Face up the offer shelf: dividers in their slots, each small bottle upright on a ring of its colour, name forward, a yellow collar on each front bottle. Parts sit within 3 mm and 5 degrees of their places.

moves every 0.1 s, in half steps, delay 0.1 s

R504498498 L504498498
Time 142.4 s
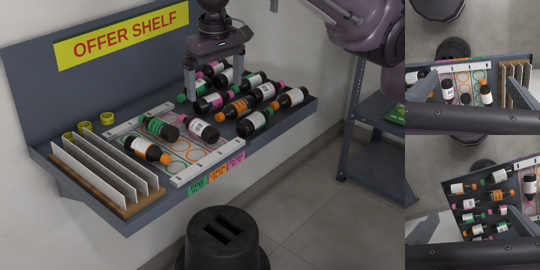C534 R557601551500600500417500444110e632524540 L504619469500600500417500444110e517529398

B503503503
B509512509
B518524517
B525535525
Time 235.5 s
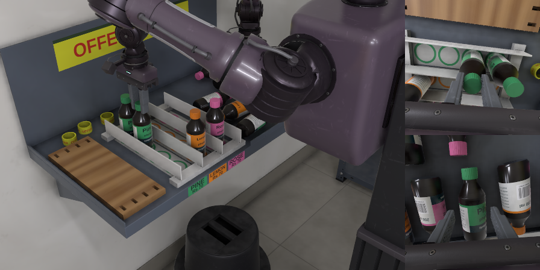C534 R535673595500600500434500575058e601579570 L455655511500600499427500568026e465558442

R510534502
R506516499500500500486 L503498496500498500516
L503500496
R501500497 L501500497
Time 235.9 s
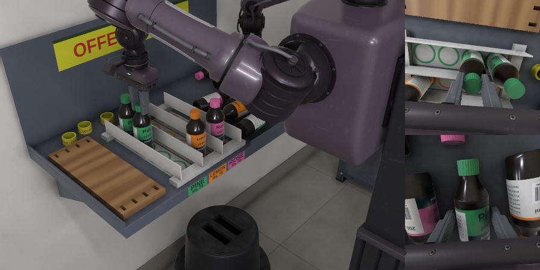C534 R537682596500600499434501575058e601583570 L455656511500600499426500568026e465558442

hold
hold
R501498497502500499492
hold
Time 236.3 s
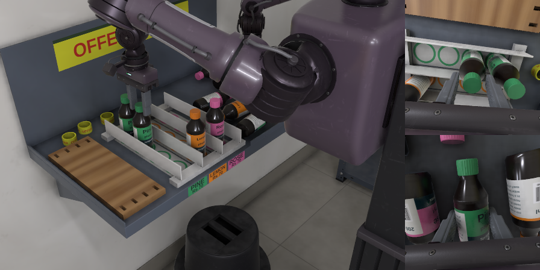C534 R537682596500600499434501575048e600583570 L455656511500600499426501568042e465559442

hold
R501500497500500500504
hold
hold
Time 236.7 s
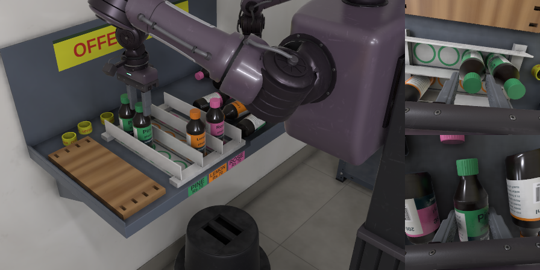C534 R537682596500600500434500575048e600583570 L455656511500600499426501568042e465559442

hold
R501490497 L501488497
R501482497501500502500 L501474497
R498472496498500505500 L501444497500498500500
R495464489493502512500 L503414496500492500500
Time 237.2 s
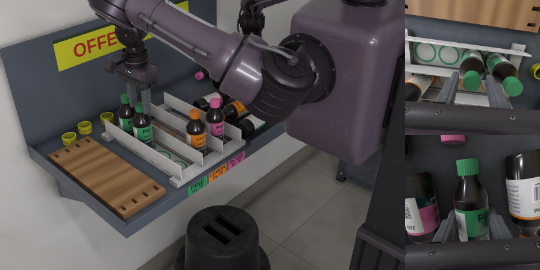C534 R537681596500600500434500575048e601582570 L455654512500600499426501568042e465557442

R482438467482504528500 L503396496501482502500
R472414445472506544500 L509394500500474500500e529456500
R459398424468508553500 L529394510500468500500e546444513
R453394410464508555500 L553400523500466500500e559440525
